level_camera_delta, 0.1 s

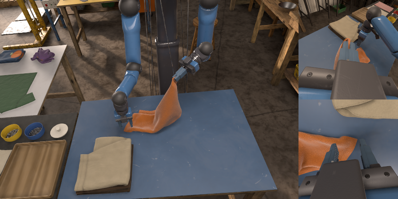R -219 1008 794, 0 100 0, -98 0 -18, 50. L 75 738 870, -74 34 -58, -61 0 79, 3. Base. Camera 1911, -6 71 70, 100 8 0

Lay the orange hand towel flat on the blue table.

R500500500 L524501498500497500497 B500500500
